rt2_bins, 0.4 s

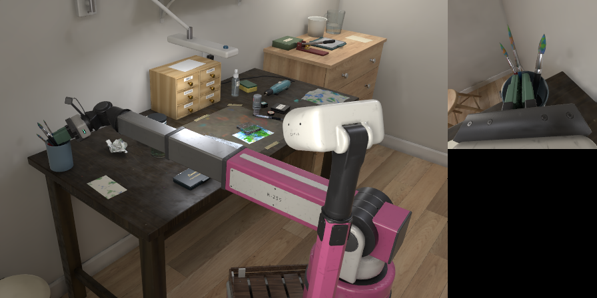R 517 871 868, -39 86 -32, 91 41 0, 5. Camera -904 453 1604, 87 -10 -49, -10 -99 3

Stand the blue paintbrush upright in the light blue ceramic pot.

0 128 127 131 128 128 128 201
